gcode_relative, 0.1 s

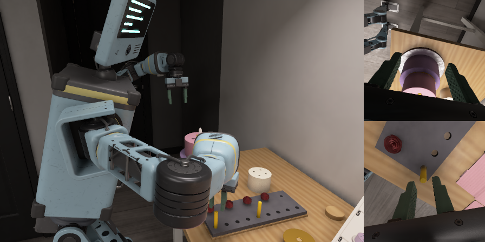R 360 -313 969, 0 1 -100, 75 -66 -1, 26. L 403 287 1156, 0 -16 -99, 100 0 0, 70. Base. Camera 71 -913 1478, 27 91 -33, 96 -29 -1

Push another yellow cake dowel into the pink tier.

G4 P0
